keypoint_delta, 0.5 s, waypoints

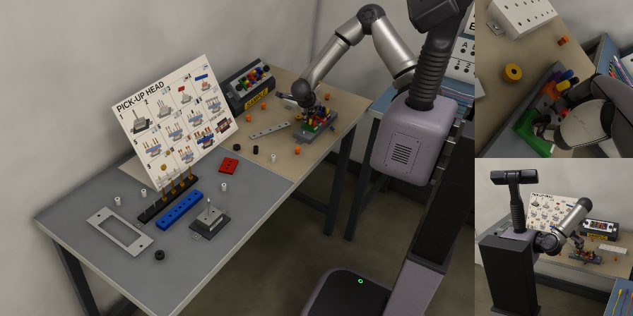R 257 924 1293, 0 100 0, 61 0 80, 4, tips 14 28 105, 13 51 106, 6 38 53, -8 36 47. Base. Camera 1833, 0 65 76, 100 0 0

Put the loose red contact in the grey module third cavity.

R500498500496500495504500505t499496500i499505499m500499508r500498507 B500500500
